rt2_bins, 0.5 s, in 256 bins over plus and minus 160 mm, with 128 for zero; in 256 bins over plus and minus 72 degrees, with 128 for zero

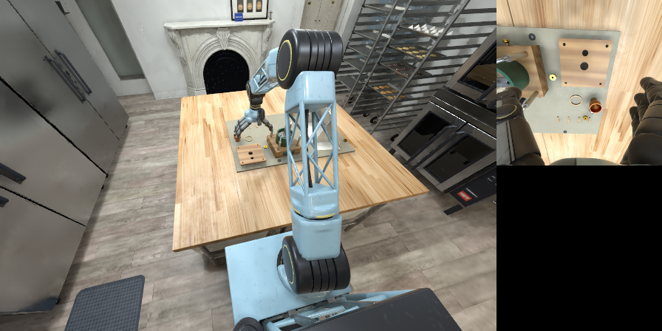R 806 -28 1128, 4 0 -100, 1 100 0, 152, tips 0 -112 163, 30 110 165, 0 109 165, -30 110 165. Base. Camera 14 187 1794, 62 -14 -77, -22 -98 0

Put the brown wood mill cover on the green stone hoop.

0 126 140 40 127 131 129 0 128 128 128 128 128 128 128 128 128 128 128 128 128 128 128
